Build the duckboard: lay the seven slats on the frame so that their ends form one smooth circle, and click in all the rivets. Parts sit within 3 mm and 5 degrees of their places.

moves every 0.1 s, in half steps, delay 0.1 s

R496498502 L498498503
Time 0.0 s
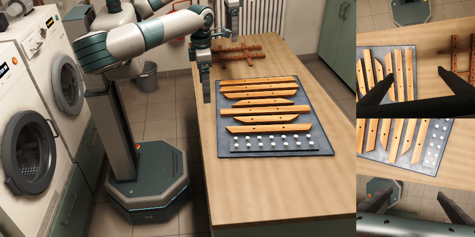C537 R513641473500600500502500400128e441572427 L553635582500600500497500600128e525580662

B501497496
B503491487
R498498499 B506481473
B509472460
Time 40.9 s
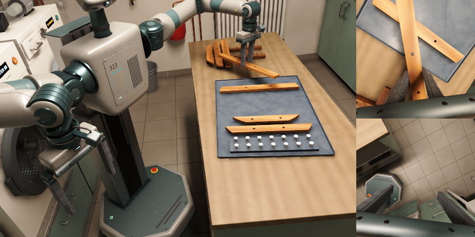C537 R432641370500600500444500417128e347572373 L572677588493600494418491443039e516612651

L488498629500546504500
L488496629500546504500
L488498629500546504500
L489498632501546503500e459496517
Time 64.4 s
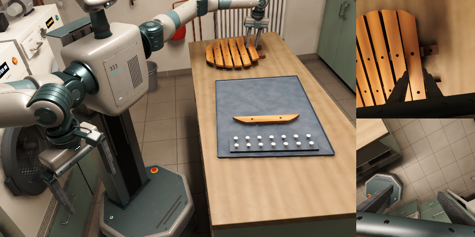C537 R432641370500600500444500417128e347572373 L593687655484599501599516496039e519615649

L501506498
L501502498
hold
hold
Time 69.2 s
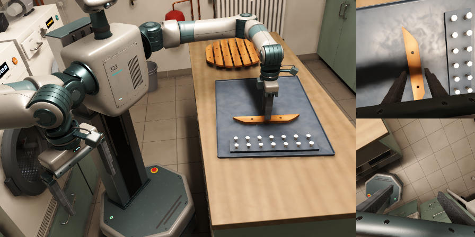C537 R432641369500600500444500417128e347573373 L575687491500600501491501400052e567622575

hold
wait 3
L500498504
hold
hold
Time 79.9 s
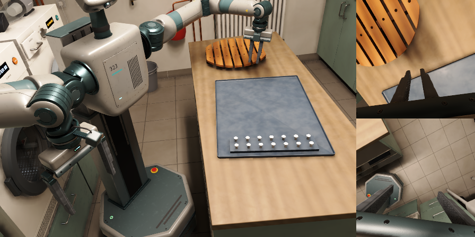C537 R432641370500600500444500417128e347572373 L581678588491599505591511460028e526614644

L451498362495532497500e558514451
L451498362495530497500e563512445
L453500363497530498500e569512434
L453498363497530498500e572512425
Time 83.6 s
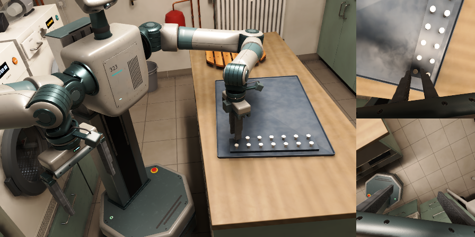C537 R432641369500600500444500417128e347573373 L538688462500600500531500405028e566629543

L500538504
L501526503
L501512503
hold
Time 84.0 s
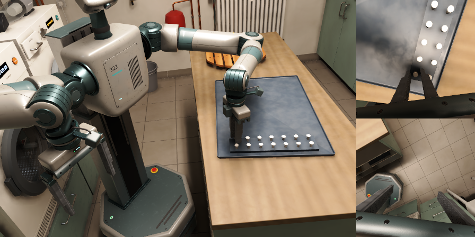C537 R432641369500600500444500417128e347573373 L539693463500600500530500405028e566632543

hold
L499500502500500500472
hold
hold
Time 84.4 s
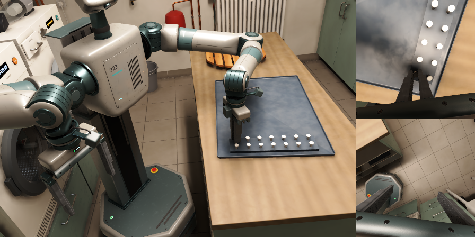C537 R432641369500600500444500417128e347573373 L539694463500600500530500405014e566632543

hold
L500496504
L500480504
L500460507
L503434525
L508420552
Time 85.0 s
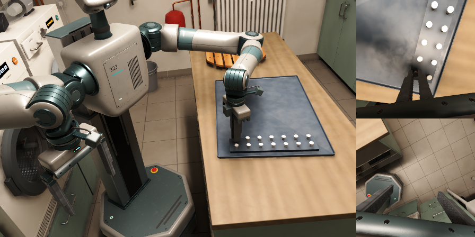C537 R432641369500600500444500417128e347573373 L539691463500600500530500405014e566631543

L516426588
L522446617
L525470635
L527486643
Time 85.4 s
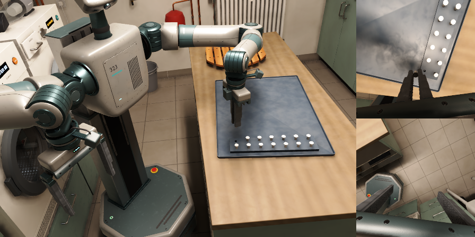C537 R432641369500600500444500417128e347573373 L541680474500600499530499405014e568624554

L525496645
L525500645
L525500645
L525498645e455484653
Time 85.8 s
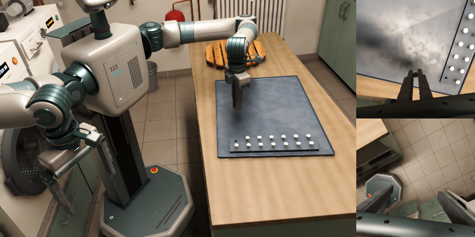C537 R432641369500600500444500417128e347573373 L546678497500600499530499405014e566624579

L525498645
L523500646
L520500646
L517500647
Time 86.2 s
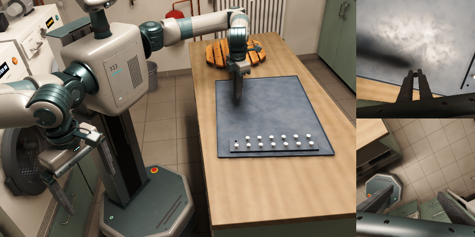C537 R432641369500600500444500417128e347573373 L550678521500600499530500405014e557621605

L514498645
L509498645
L504498646
L501500646
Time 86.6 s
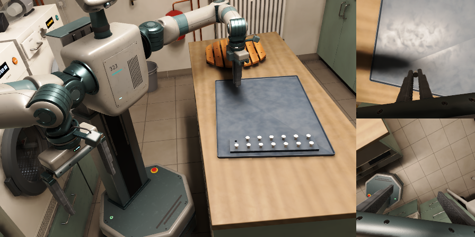C537 R432641369500600500444500417128e347573373 L553678545500600500530500405014e542618629

L497498646
L494498647
L489498646e367470582
L485500646e363474573
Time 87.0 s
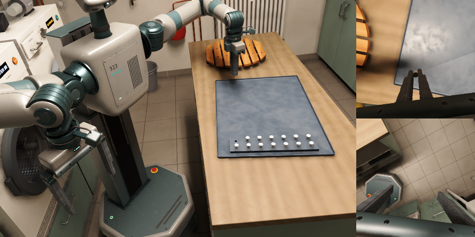C537 R432641370500600500444500417128e347572373 L553678569500600500530500405014e521613648

L482500644e361476565
L477500643e364474552
L473498643e364478545
L468498643
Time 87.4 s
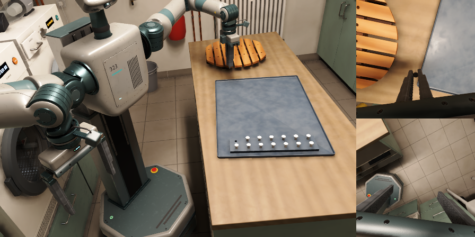C537 R432641370500600500444500417128e347573373 L552679590500600499530499405014e498608659

L466498642
L462500641
L460498640e387490512
L459498639e391494508
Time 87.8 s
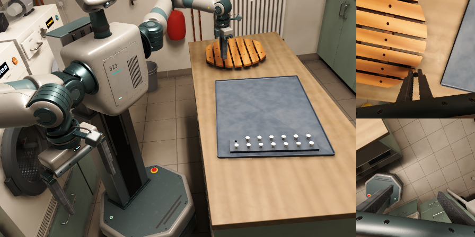C537 R432641370500600500444500417128e347572373 L546679617500600499530500405014e477605665

L458498641e399496503
L458500641e408494500
L458502641e417500498
L459502639e434504497
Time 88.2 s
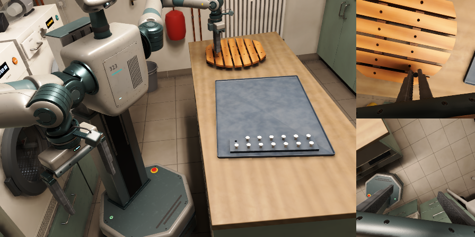C537 R432641370500600500444500417128e347572373 L540679640500600499530499405014e459604666

L458506636e444504496
L462512627e455504496
L469520603e469508497
L479522572
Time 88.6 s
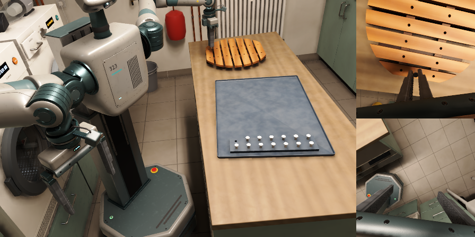C537 R432641370500600500444500417128e347572373 L533680662500600499530499405014e449605665

L487518539
hold
L497502505
hold
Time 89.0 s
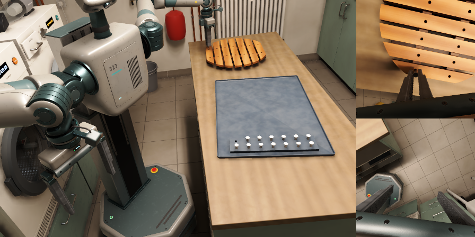C537 R432641370500600500444500417128e347572373 L531683672500600500530500405014e447606665

hold
hold
hold
L501498498
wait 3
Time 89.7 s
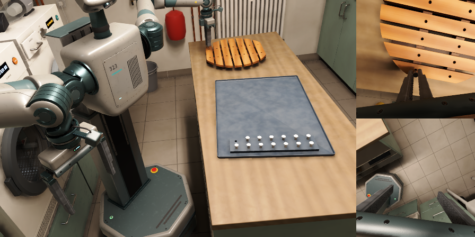C537 R432641370500600500444500417128e347572373 L531683672500600500530500405014e447606665

L500504500
L500510500
L500514500
L500516500
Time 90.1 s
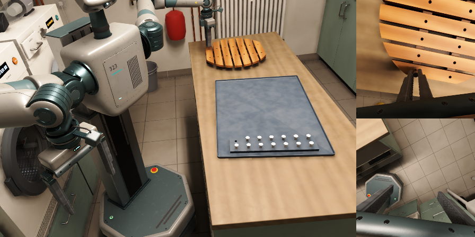C537 R432641370500600500444500417128e347572373 L531684672500600500530500405014e447606665

L500518500
L500518500
hold
L498506499
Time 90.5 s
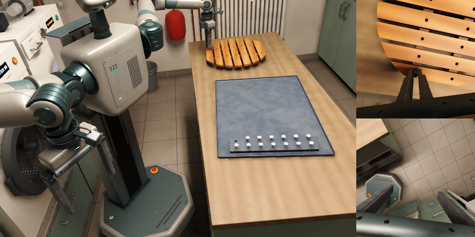C537 R432641370500600500444500417128e347572373 L531687672500600500530500405014e448607665

hold
L498500499
hold
hold
L500500500500500500510
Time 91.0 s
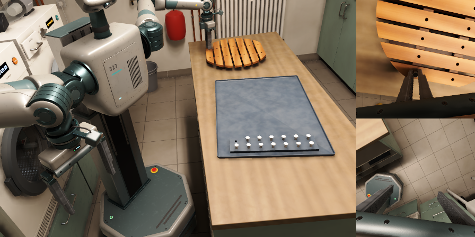C537 R432641370500600500444500417128e347572373 L531688672500600500530500405014e448607665

L500498500500500500508
L498484499
L497470501e494494499
L497470501
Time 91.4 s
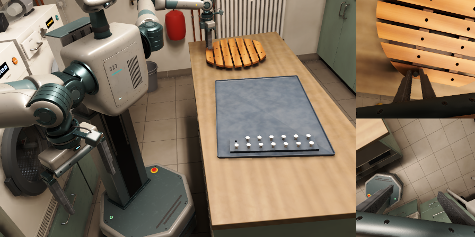C537 R432641370500600500444500417128e347572373 L531687672500600500530500405022e448607665

L498480499498500499485
L498492499
L500500500
L500512500
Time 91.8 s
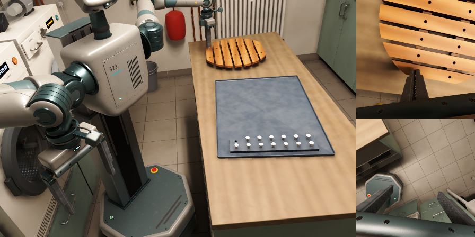C537 R432641370500600500444500417128e347572373 L531684671500600500530500405003e447606665

L500524500
L498534499
L497536501
L498530499
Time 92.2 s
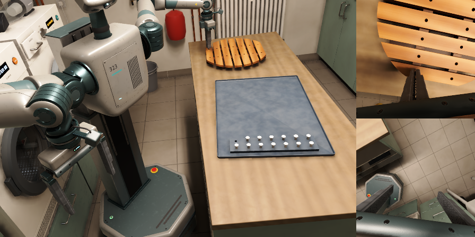C537 R432641369500600500444500417128e347572373 L531687672500600500530500405003e447607665

L498524499500500500500
hold
hold
L500506500
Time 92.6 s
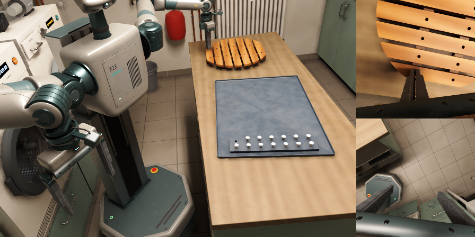C537 R432641369500600500444500417128e347572373 L531688672501600500530500405003e447608665

L500496500
L500494500
L500494500500500500519e502506501
L498494499500500500500e497508501
L498498499e502508501
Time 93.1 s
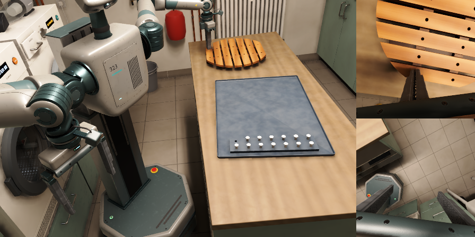C537 R432641370500600500444500417128e347572373 L531688672500600500530500405003e447607665

L497504501e500502500
L498510499
hold
L498504499500500500478
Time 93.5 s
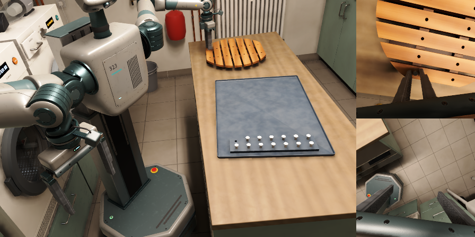C537 R432641370500600500444500417128e347572373 L531688672500600500530500405022e447608665

hold
hold
L500496500
L500494500
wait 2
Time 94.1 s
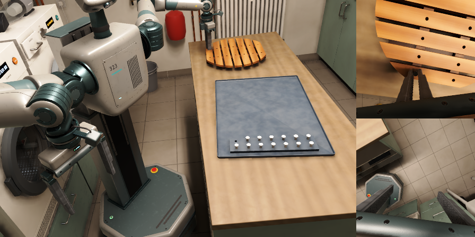C537 R432641370500600500444500417128e347572373 L531689672500600500530500405013e447608665

L498494499500500500515
hold
hold
hold
